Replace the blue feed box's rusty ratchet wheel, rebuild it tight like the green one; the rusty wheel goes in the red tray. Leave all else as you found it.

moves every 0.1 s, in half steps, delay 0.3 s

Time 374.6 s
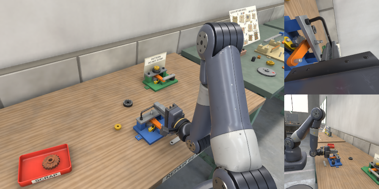C536 R519630414441501581492400496005e552546378

hold
R500498500
hold
R500500498
R500502498500502500500
R506502491500514500500
R509502483500528500500
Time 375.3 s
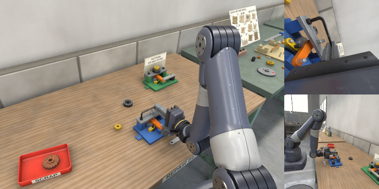C536 R519632415441501581499400500005e552548381

R512502480498534500500
R510502480498532500500
R510500478498532500500
R509500475500534500500
R509500473500534500500
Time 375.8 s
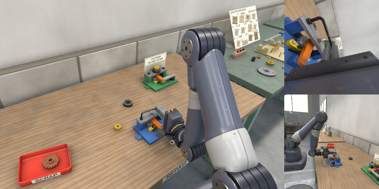C536 R521633412456501590499400501005e540550379

R507500473500534500500
R505500473498534500500
R504500470498532500500
R504500470500532500500
R502500470500530502500
